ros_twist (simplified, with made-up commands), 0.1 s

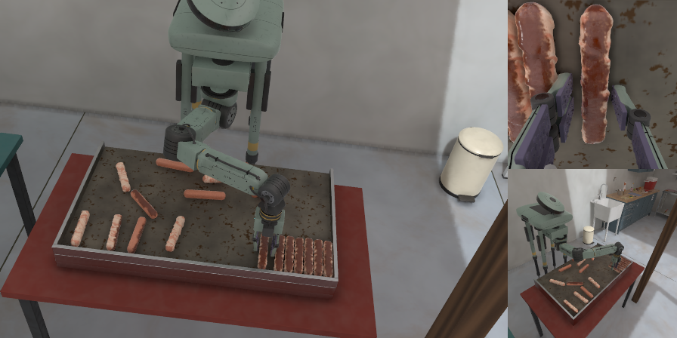R 760 216 24, 0 0 -100, -1 -100 0, 40. Base. Camera 1789 153 1284, -74 0 -68, -8 99 9

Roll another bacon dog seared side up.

twist: {linear: {x: 0.000, y: -0.012, z: -0.004}, angular: {x: 0.00, y: 0.00, z: 0.00}}
gripper: {position: 0.040}
cmd_vel: {linear: {x: 0.000, y: 0.000}, angular: {z: 0.00}}
